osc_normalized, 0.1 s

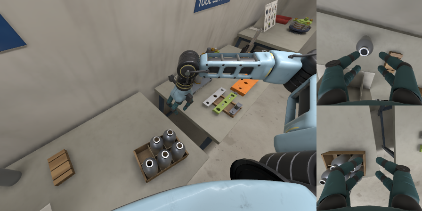R 410 -201 245, 1 0 -100, 22 -98 0, 28, tips 19 -22 131, 19 22 131, -19 23 131, -19 -22 131. L 397 625 209, 0 -2 -100, 59 -80 2, 41, tips 18 29 131, 19 -28 131, -19 -28 131, -19 29 131. Base. Camera 125 -19 675, 59 -18 -79, -28 -96 0

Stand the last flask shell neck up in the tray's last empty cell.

[0.000, 0.000, 0.000, 0.000, 0.000, 0.000, 0.48, 0.000, 0.000, 0.000, 0.000, 0.000, 0.000, 0.000, 0.000, 0.000, 0.000, 0.000, 0.000, 0.000, 0.005, 0.001, 0.000, 0.000, 0.000, 0.27, 0.000, 0.000, 0.000, 0.000, 0.000, 0.000, 0.000, 0.000, 0.000, 0.000, 0.000, 0.000, 0.000, 0.000, 0.000]
